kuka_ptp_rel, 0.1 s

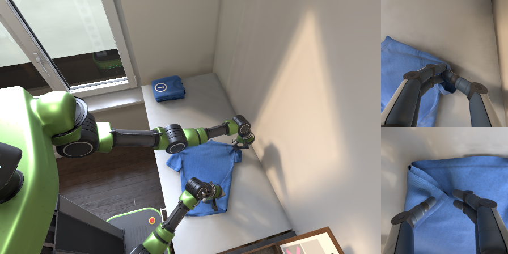R joints -37 11 95 -29 -70 -138, 534 42 827, 10 -1 -100, -99 7 -10, 32, tips 0 -25 146, 12 24 147, -12 24 147. L joints 6 50 37 17 -61 144, 759 275 847, -16 8 -98, 89 -42 -17, 0, tips 0 4 141, 12 -6 145, -12 -7 144. Torso joints 609. Base. Camera 342 -212 1925, 15 54 -83, 97 -25 1

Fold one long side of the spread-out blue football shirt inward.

R: GRIP(31.6)
L: GRIP(0.2)
